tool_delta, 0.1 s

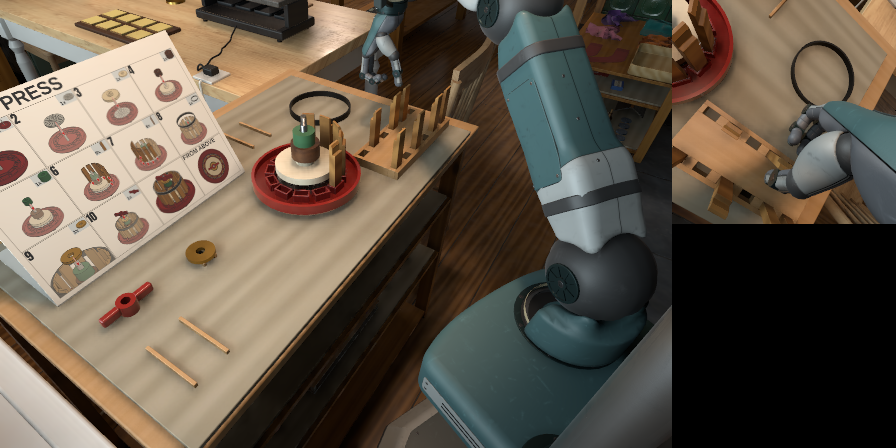R 124 421 891, 46 80 -38, -62 60 51, 21, tips 15 37 124, 23 73 96, 4 75 101. Base. Camera 572, 0 68 73, 100 0 0

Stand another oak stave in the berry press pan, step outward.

R475511530501493489500t500500500i500500500m500500500 B500500500
